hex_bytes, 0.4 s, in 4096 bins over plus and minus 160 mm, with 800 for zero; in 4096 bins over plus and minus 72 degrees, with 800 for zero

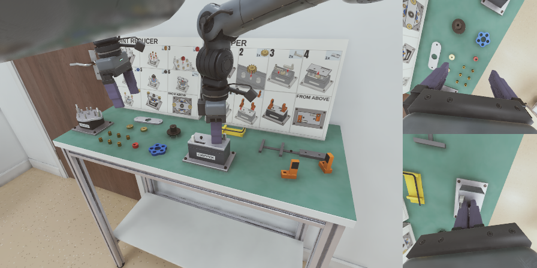R 25 337 526, 0 100 1, -6 1 -100, 7. L -241 246 640, 13 99 -1, -16 1 -99, 94. Base. Camera 415, -3 52 85, 100 5 0

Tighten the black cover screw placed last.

7FE7FC801802803D19FFF800800800800800800000800800800
